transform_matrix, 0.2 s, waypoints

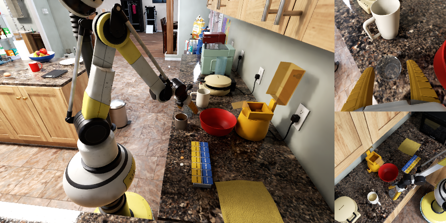R 429 417 45, 27 49 -83, 87 -49 0, 92. Camera 400 -487 627, -10 83 -55, 99 11 -1
matrix: 0.403 0.874 0.271 0.429 0.727 -0.486 0.485 0.417 0.556 0.001 -0.831 0.045; gripper: 0.092

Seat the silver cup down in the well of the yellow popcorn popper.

matrix: 0.405 0.874 0.267 0.423 0.725 -0.485 0.489 0.407 0.557 -0.004 -0.830 0.077
